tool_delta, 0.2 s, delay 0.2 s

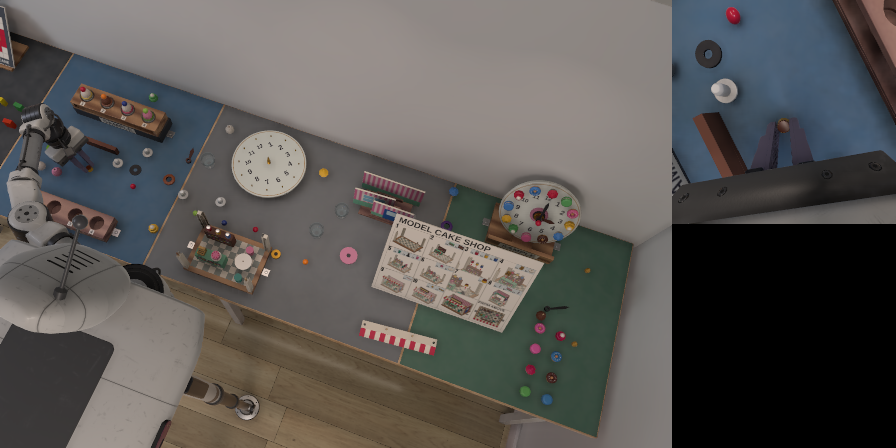R -711 1624 793, 28 94 -19, -57 0 -82, 15. Base. Camera 1643, 3 94 35, 100 -3 0

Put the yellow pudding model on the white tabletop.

R521500470499500502497 B500500500
